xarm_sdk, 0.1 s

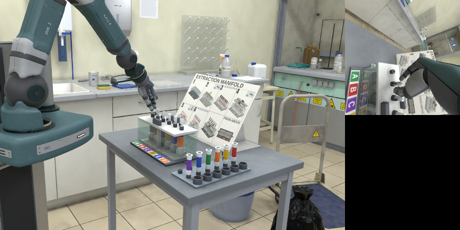R 192 483 170, 37 8 -93, -20 98 0, 12, tips 15 28 125, 15 66 126, 6 44 74. Base. Camera 827 -632 464, -43 87 -25, 89 45 3
arm.set_servo_cartesian([192.0, 483.3, 169.5, 179.8, 22.0, -168.4])
arm.set_gripper_position(103)
arm.move_thumb(14.9, 28.1, 124.6)
arm.move_index(15.4, 65.5, 125.8)
arm.move_middle(6.4, 44.0, 73.8)
base.move(0.0, 0.0, 0.0)

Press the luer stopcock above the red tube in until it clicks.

arm.set_servo_cartesian([192.0, 481.2, 153.3, 180.0, 22.0, -168.4])
arm.set_gripper_position(104)
arm.move_thumb(15.2, 27.9, 124.6)
arm.move_index(15.4, 66.0, 125.9)
arm.move_middle(6.3, 44.1, 73.0)
